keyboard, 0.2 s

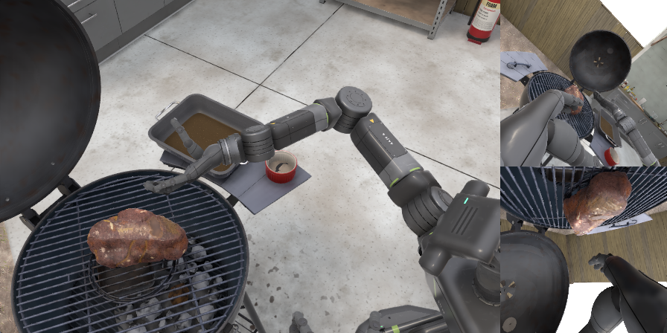R -201 717 643, -91 -39 17, -39 62 -68, 96, tips 15 -28 114, 21 122 114, 4 122 115, -12 122 111, -28 116 93. L 132 654 245, -1 19 98, 100 -4 2, 96, tips 15 12 123, 21 -106 124, 4 -106 125, -13 -107 122, -28 -104 102. Camera 971, 0 77 64, 100 0 0

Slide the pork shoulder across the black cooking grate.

R> f3 s2 k5 e1 l6
